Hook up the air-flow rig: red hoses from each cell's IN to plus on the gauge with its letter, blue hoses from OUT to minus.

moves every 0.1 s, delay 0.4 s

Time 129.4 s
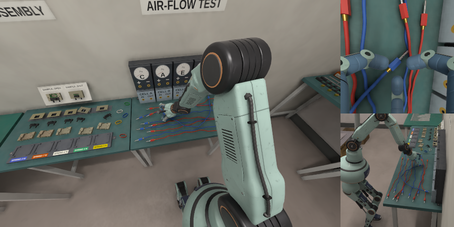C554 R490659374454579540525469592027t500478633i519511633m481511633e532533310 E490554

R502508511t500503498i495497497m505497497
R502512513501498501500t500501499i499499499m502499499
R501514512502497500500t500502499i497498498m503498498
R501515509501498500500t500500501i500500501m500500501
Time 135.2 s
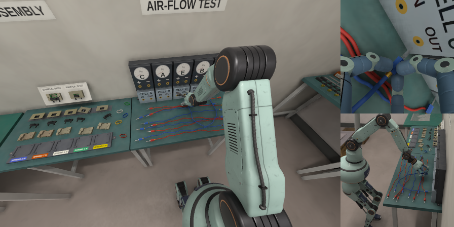C554 R533659405489573567579466551009t500485633i507504631m488507633e543539318 E490554

hold
hold
hold
hold
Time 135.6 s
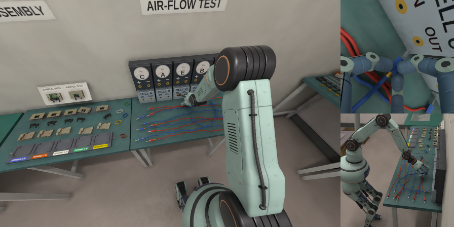C554 R533659405489573567579466551009t500485633i508504631m488507633e543539318 E490554

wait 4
R500500504499501500500
R499501507
R498501509498502499500
R498500509
R499500507499501500500
R500501506
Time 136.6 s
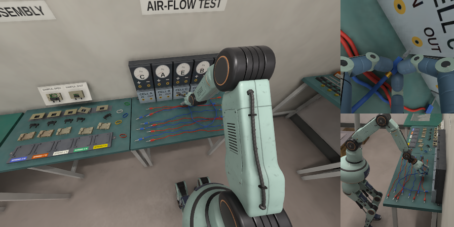C554 R533659406489574567580466550009t500485633i508504631m488507633e543539318 E490554

R500500505
R499500505501500500500
R499500505507499501500
R500500504514499503500
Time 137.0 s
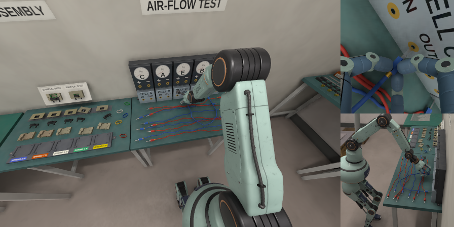C554 R532659409491575565580467549009t500485633i508504631m488507633e543541319 E490554

R500500502518499504500
R499500502519499503500t500504498i497499497m506495495
R499500502520499503500t500503498i499499498m505496496
R499500502519499503500t500504498i498499498m506495495
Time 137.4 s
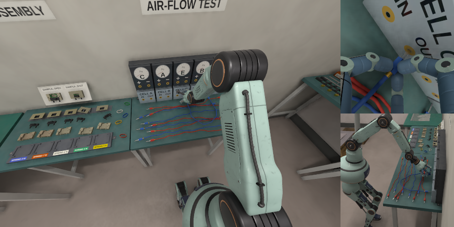C554 R532659412490571570580464548009t500485633i508505632m488507633e543542320 E490554

R500502503512499502500t500505497i499499499m508494494
R500504503t500506496i498499498m509493493
R499503502501500500500t500507496i497498498
R499501502t500508495i497498497m510492492
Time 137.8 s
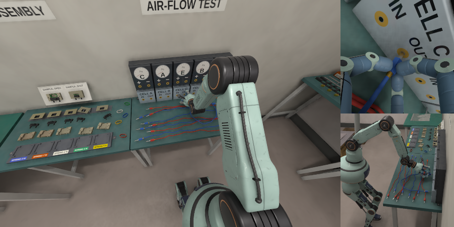C554 R531659413486548587582456538009t500484633i506504630m488507633e543548324 E490554

Ri497498498m510491491
hold
Rt500507496i498499499m509492492
R500502500502500500500t500506496i500499500m508492493
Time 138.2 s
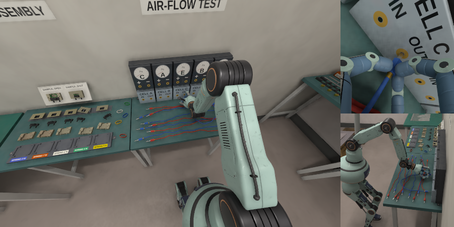C554 R531660413485542590582455535007t500484633i505503629m488508632e543553327 E490554

R500504499503500500500t500505497i501500501m507493494
R500504496503500500500t500504498i503501502m505494496
R501504493503500500500i502501502
R502504491503500501500i500501500
R502503489503500501500m504494496
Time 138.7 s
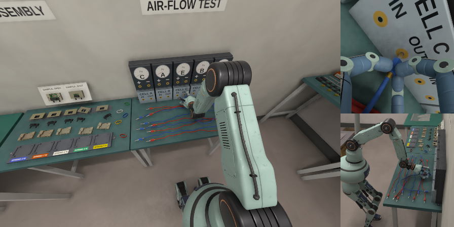C554 R532660413485540591582454534008t500484633i505503629m488508632e543553327 E490554

R501502493i499500499
Rt500501499i500499500m502498498
hold
Rm502499499
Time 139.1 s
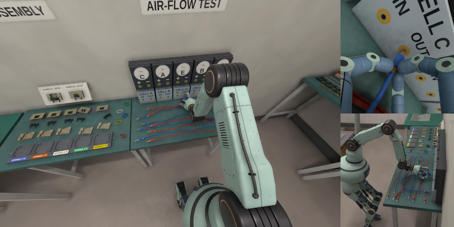C554 R532661410485535592583453531008t500486632i508505631m489506632e543555328 E490554

Rt500502499i499500500
Rt500503498i498499499m504498498
R501500497498500499500t500505497i495498497m506497496
R501499493495500499500t500505497i495497497m507496496
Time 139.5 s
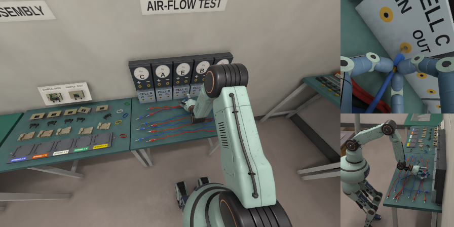C554 R532661409485534593583453531008t500485632i508504631m489506632e543556328 E490554

R501499493492500499500
R501498496489499499500
R501499498486499499500
R500497498484500498500t500506497i494497496m507496495
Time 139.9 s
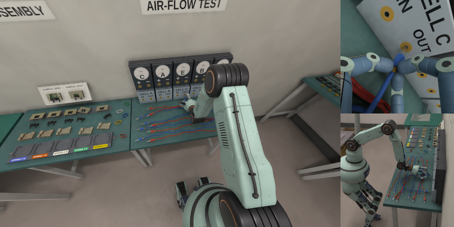C554 R532661408485536592582453532008t500486632i508505631m489506632e543556328 E490554

R500496498484500497500t500506496i493497495m508495494
R500495499485500497500i494497496m507496494
R500496499487500497500t500505497i495497497m507496495
R500496500489500498500
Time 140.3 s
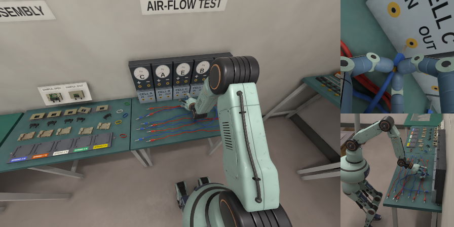C554 R533661406485551584581458540008t500486632i508504631m490506633e544548324 E490554

R500497500492500498500t500506496i495497496m507496494
R500497500495500498500t500505497m507496495
R499498500497500499500
Ri495497497
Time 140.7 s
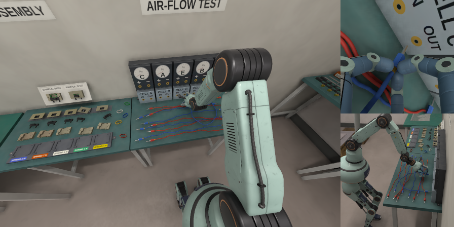C554 R533660405488568572580464548008t500486633i508505631m490506633e544541319 E490554

hold
hold
hold
hold
